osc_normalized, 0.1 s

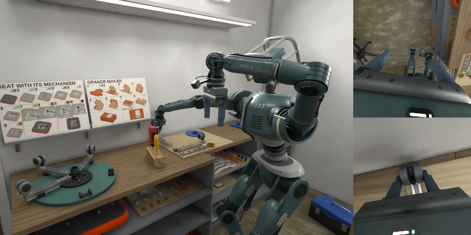R 490 -710 862, 14 -35 -93, -93 -38 1, 52. L 431 213 1202, 0 0 -100, 0 -100 0, 110. Base. Camera 771 931 1408, -26 -93 -25, -96 26 1

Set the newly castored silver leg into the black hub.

[-0.015, 0.028, 0.064, 0.000, 0.000, 0.000, 0.05, 0.000, 0.000, 0.000, 0.000, 0.000, 0.000, -1.00, 0.000, 0.000, 0.000]
